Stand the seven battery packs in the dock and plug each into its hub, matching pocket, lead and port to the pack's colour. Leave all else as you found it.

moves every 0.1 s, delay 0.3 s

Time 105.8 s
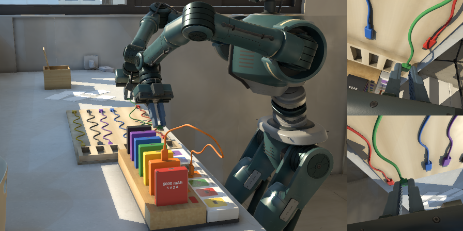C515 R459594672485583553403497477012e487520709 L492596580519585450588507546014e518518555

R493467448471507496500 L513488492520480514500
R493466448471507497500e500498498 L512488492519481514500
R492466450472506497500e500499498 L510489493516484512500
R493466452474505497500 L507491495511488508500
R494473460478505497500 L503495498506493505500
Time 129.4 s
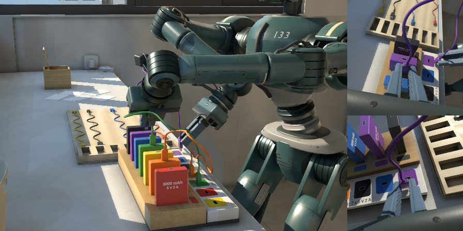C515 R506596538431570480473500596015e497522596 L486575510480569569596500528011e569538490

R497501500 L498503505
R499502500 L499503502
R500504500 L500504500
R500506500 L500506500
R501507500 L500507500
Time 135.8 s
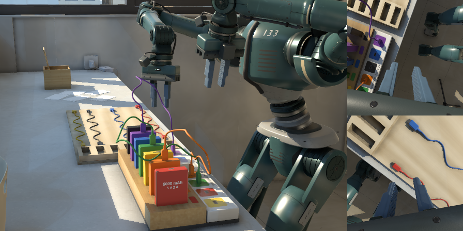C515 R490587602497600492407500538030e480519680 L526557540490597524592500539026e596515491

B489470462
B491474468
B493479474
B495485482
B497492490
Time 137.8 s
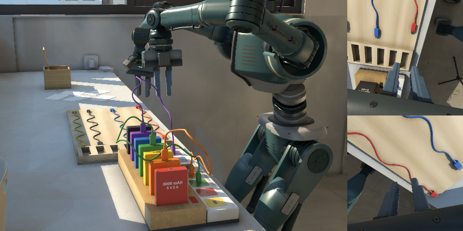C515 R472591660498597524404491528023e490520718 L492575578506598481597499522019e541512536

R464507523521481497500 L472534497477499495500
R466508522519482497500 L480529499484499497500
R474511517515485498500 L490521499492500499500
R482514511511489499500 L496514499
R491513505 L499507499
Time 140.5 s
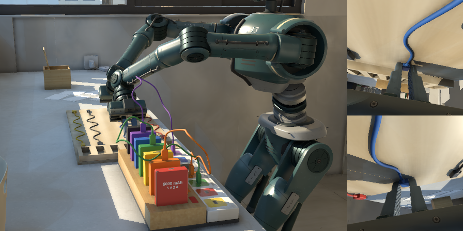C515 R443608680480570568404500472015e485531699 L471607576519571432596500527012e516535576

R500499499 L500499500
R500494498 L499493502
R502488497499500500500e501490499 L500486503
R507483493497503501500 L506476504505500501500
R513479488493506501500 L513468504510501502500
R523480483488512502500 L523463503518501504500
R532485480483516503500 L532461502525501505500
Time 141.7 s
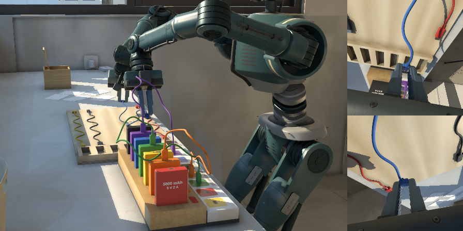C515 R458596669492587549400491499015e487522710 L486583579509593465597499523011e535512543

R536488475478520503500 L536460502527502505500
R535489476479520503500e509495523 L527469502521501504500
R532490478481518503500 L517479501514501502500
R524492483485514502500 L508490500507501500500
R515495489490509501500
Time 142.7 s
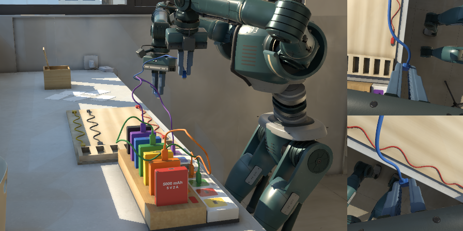C515 R487587649495600493417500556015e493519727 L509557581495597525598500518011e567516518

hold
hold
hold
B501503503
B502508507
B503514511
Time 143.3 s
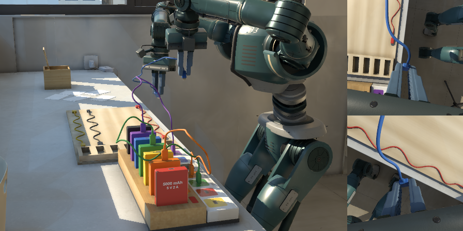C515 R487587649495600493417500556015e493519727 L509557581496597525598500518011e567516518

B505519515
B506524520
L500500500 B507528524
B507531527
B508534529
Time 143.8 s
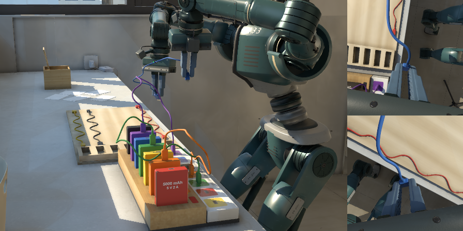C515 R488587636496600492415500552015e489519714 L512557569494597525597500523011e573516509

B508536530
B508537531
B509537532
B509537531
B508535530
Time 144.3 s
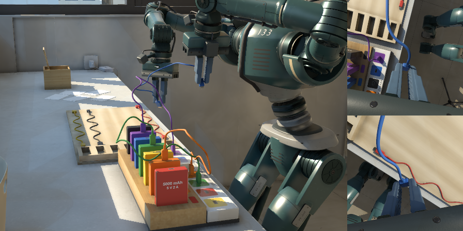C515 R491587607497600492410500543015e484519685 L522557543492597524594500533011e589516490

B507533528
B507530525
B506526522
B505522519
B504517514
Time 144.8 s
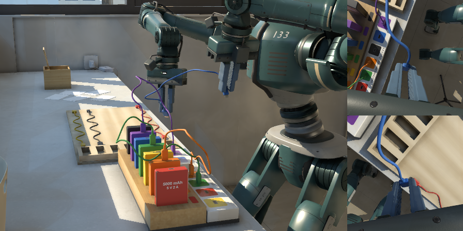C515 R496587580497600492406500534015e482519659 L534557519489597523591500542011e604516475

B503511509
B502505505
hold
hold
hold
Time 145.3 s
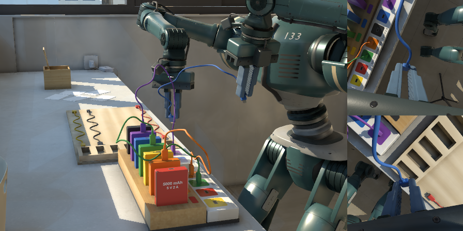C515 R501587565498600492404500528015e482519641 L542557506488597523588500547011e616516465

hold
R500500499 L499500500
R502500495498504502500 L492501499502501501500
R505501488496508504500 L482503497505502502500
R509502479492514508500 L466506494510504504500
R513503471489520511500 L453507492513505505500
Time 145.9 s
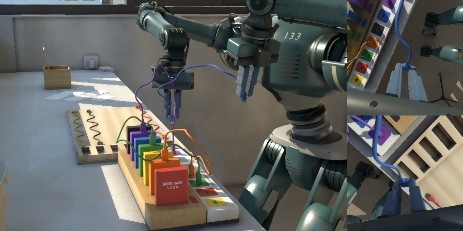C515 R500587565498600492404500528015e482519641 L542557507488597522588500547011e615516465

R514503466487524513500 L445508490515505506500
R515503465487525513500 L443508490516506507500e461517505
R515502466487525513500 L442509490517506507500e458519509
R515502466486525514500 L442509490516506507500e453519515
R515502467486525514500 L447511491515505507500
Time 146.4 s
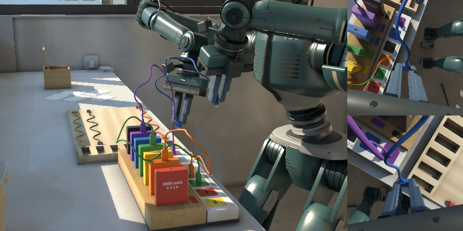C515 R505588553478595480417492555015e483516628 L523560503484590540591498540011e603522465

R514502468486525513500 L454512492513504506500
R512502470487523512500 L468517495509503504500
R507505474489520511500 L482521499505502503500
R498510480493514507500 L493518500
R489513487496507504500 L498513500
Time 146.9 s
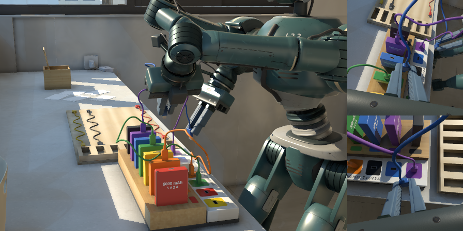C515 R514589534442578476455495589015e497516591 L493566497480572566596499530011e576534475

R486513493498503501500 L500507500
R489509497
R494504499
hold
R500501500
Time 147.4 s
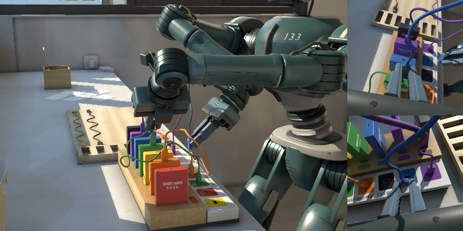C515 R512594526431570480472500596015e501521583 L490573497480570569596500528011e574538476

hold
L500502501
R496500499 L498503506
R492501499 L496506512
R489504500 L494510515
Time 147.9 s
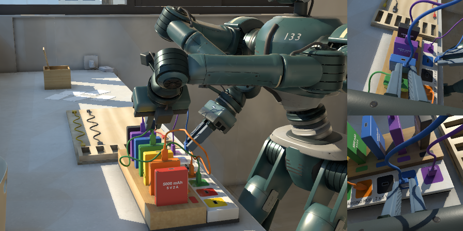C515 R510595526431570480472500596015e501522583 L490573497479570569596500528011e574538476

R490505500 L494511516
R493504500 L496508511
R497502500 L498505505500501500500
R499503500 L499504501
R500505500 L500505501
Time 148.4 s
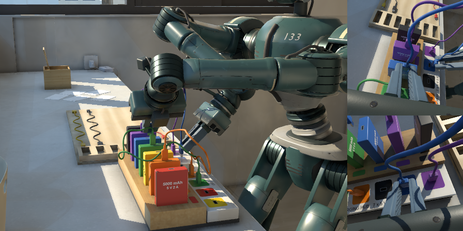C515 R506597525431570480472500596015e499522585 L487577504480570569596500528011e572540477

R500506500e502500497 L500505500
R500506499 L500507500
R500508500 L500510500
R500511500 L500512500
R500511500
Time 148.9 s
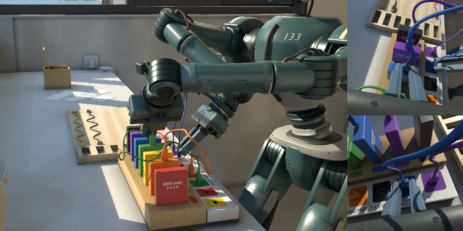C515 R505598525431570480472500596015e499523584 L487578504480570569596500527011e572541477

hold
hold
hold
hold
L500513500
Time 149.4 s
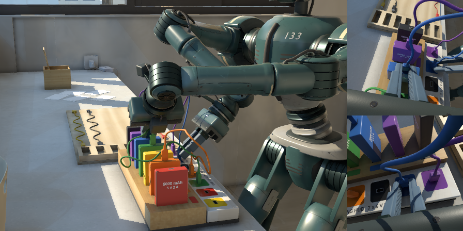C515 R505600525430569480472500596015e500524584 L487580504480569569596501528011e572541477

L500518501
L500519501
R500506500 L500517500
R499511499 L500511500
R499515499 L501505499
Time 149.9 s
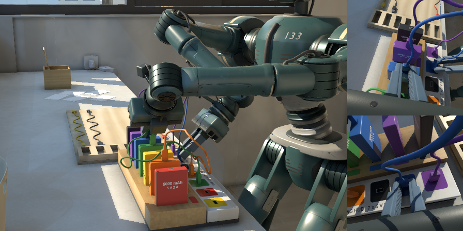C515 R505600525430569480472500596015e500524584 L487580504479568570596501528012e572542477

R499516500 L500503499
R499515500
R500508500
R500502500 L500503499
R500500500
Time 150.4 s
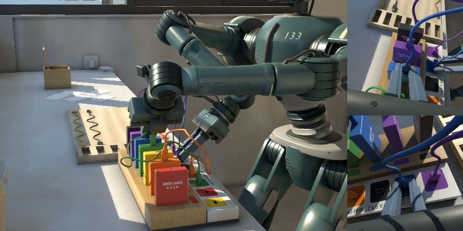C515 R505601525429567479473500596015e500525583 L487580504479570569596501528011e572542477

hold
hold
R501500500500500500515 L500503499499499499515
hold
L500502500500500499500
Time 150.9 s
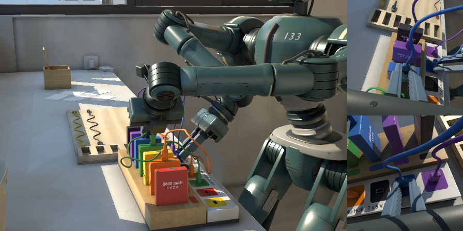C515 R505600525431570480472500596015e499524584 L487580504480569569596500527011e572542477

hold
L500499500
R501499500 L501498498
R504496501 L501494495
R510490503 L503487490
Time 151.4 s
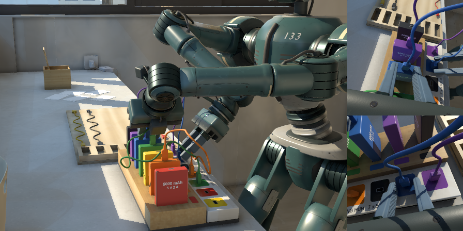C515 R506600525431570480472500596030e499524584 L487581504481570569596499528026e572541477

R516483506501499500500 L505477485
R521478509501498499500 L508468480499500500500
R517479514504494496500 L517467483497499499500
R508484521507487493500 L530470491493497498500
R498491526510482490500 L542479501489496496500e545475476
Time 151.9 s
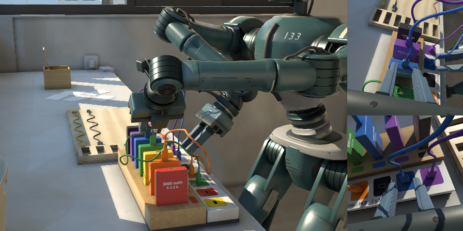C515 R509596527431570480472500596030e500522584 L488575500481570569596499528026e572539477

R492496528511479488500 L549488509486495495500
R489498529512478488500e476493554 L553493513485494494500
R487499531512476487500e480495559 L558494515484493493500
R487498533513475487500 L561493515484493493500
R487498535514475486500 L561493515484493493500
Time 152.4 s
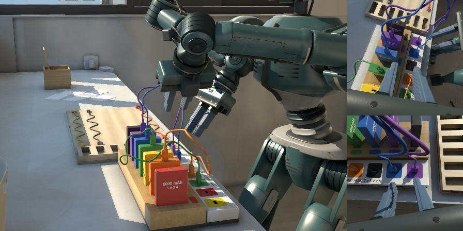C515 R512589539450583475445492583030e489514606 L508562498481582554594499535026e595525466

R486498534514475486500 L555494513485494493500
R486498533513476487500 L541496510489496495500e523488501
R488498531511478489500 L526498506493498496500
R491498523509483492500 L512499503497499498500
R494499514506489494500
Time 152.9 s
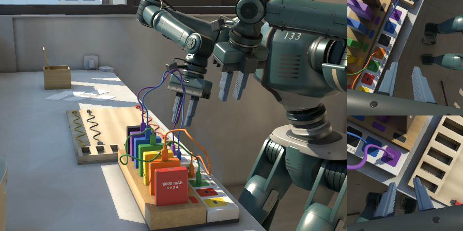C515 R505588555480596481415493553030e483515630 L536558506485594529589500546026e613519464

R498500506503494497500
hold
hold
hold
hold
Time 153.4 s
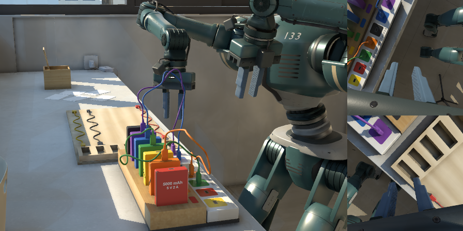C515 R501587566498600491404501528030e482519642 L543558508487596523588500548026e617517465

hold
hold
L500500501
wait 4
B500497498
B500493496
R499500501 B501488494
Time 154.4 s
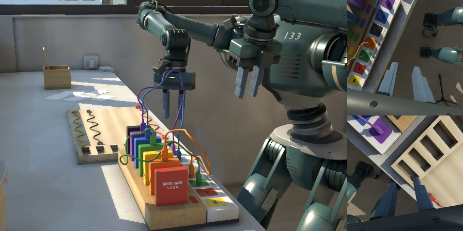C515 R501587566498600491404500528030e482518642 L543558508487596523588500548026e617516465

L499500501 B501484492
B501481489
B501477487
B501474485
B501470483
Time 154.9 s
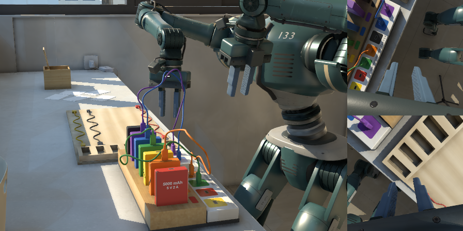C515 R497587572498600492405500530030e480518647 L538558514488596523589500546026e612516468

B501468481
B501466480
B501464480
B501462479
B501461478
